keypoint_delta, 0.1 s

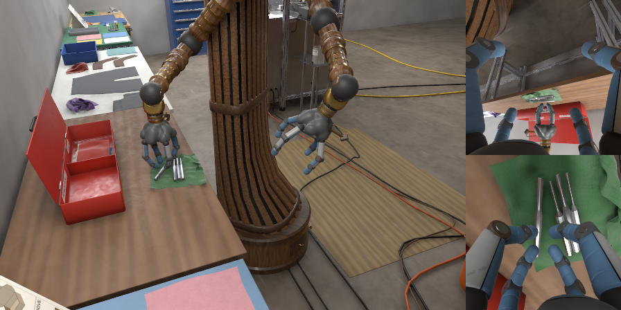R -295 699 1146, 0 100 0, 59 0 -81, 31, tips 0 -26 179, 25 0 179, 0 25 178, -26 0 178. L 192 616 1057, -50 86 10, 45 36 -81, 160, tips 0 89 179, 90 0 179, 0 -90 179, -90 0 179. Base. Camera 1599, -2 51 86, 100 3 0

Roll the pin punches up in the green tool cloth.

R494505500498500504501500495t500498500i502500500m500502500r498500500 L500500500498498503502502496t500500500i501500499m500500500r500500499 B500500500
